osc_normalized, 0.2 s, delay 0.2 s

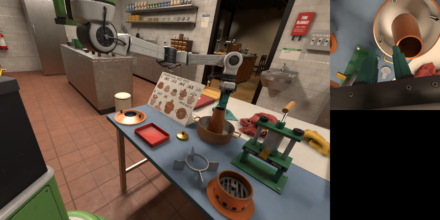R 573 -534 228, -13 -1 -99, 98 11 -13, 30. Base. Camera -207 -392 525, 88 19 -44, 24 -97 8

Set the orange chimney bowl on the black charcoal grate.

[0.009, -0.001, -0.003, -0.007, 0.001, -0.001, 0.36, 0.000, 0.000, 0.000]
